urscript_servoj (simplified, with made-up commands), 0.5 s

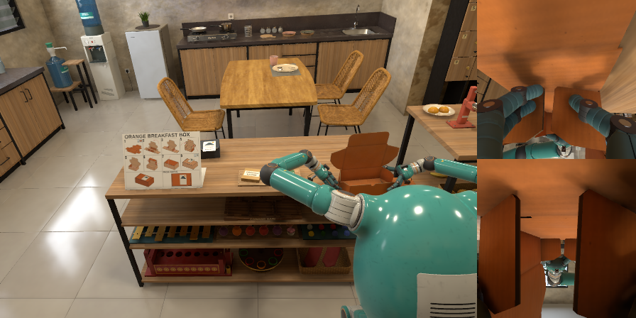R joints 75 65 -58 86 -32 52 -1, 544 -94 850, -1 93 -37, -100 -4 -6, 126, tips 0 -93 133, 12 89 136, -12 90 135. L joints 91 71 -73 92 -49 55 18, 530 126 833, -6 -71 -70, 100 -9 0, 37, tips 0 24 144, 12 -25 146, -12 -34 147. Torso joints 389. Base. Camera -726 520 1813, 84 6 -54, 3 -100 -6
right: servoj([1.3108, 1.1387, -1.0134, 1.5068, -0.5583, 0.9122, -0.0199])
right: rq_move(0)
right: set_thumb([0.000, -0.093, 0.133])
right: set_index([0.012, 0.089, 0.136])
right: set_middle([-0.012, 0.090, 0.135])
left: servoj([1.5849, 1.2375, -1.2763, 1.6085, -0.8517, 0.9557, 0.3179])
left: rq_move(181)
left: set_thumb([0.000, 0.024, 0.144])
left: set_index([0.012, -0.025, 0.146])
left: set_middle([-0.012, -0.034, 0.147])
set_torso([0.389])
set_base([0.000, 0.000, 0.0000])

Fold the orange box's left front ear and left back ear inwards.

right: servoj([1.3178, 1.1339, -1.0181, 1.5068, -0.5633, 0.9132, -0.0154])
right: set_thumb([0.000, -0.098, 0.129])
right: set_index([0.012, 0.094, 0.133])
right: set_middle([-0.012, 0.096, 0.132])
left: servoj([1.5854, 1.2322, -1.2764, 1.6076, -0.8512, 0.9546, 0.3171])
left: rq_move(165)
left: set_thumb([0.000, 0.033, 0.146])
left: set_index([0.012, -0.030, 0.146])
left: set_middle([-0.012, -0.030, 0.146])
set_base([0.000, 0.000, 0.0002])
